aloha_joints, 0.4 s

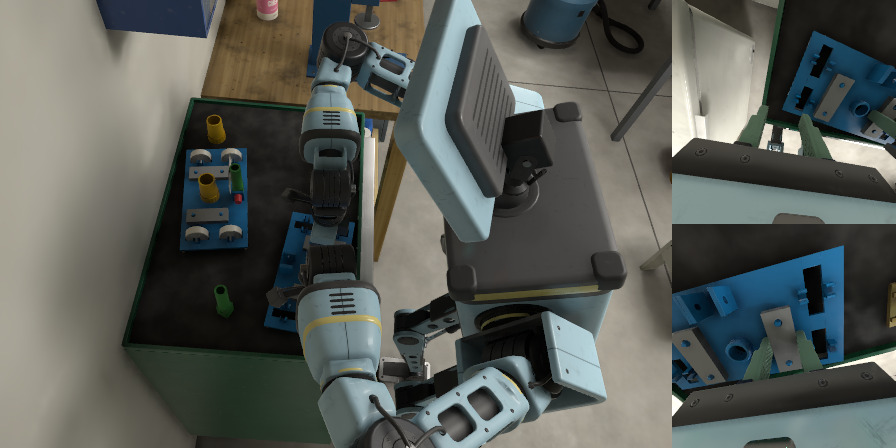R joints 123 25 -102 122 -84 79 -78, 359 -65 32, 0 0 -100, -13 -99 0, 33. L joints 146 37 -113 128 112 -75 82, 354 142 107, 0 1 -100, 0 -100 -1, 44. Torso joints 457. Base. Camera 381 518 1023, -4 -54 -84, -100 -4 7
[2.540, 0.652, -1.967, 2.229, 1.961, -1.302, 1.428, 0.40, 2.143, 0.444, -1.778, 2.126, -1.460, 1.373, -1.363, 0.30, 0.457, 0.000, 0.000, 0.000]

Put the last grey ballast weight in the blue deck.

[2.540, 0.652, -1.967, 2.228, 1.961, -1.302, 1.428, 0.40, 2.138, 0.443, -1.779, 2.122, -1.459, 1.372, -1.366, 0.40, 0.457, 0.000, 0.000, 0.000]
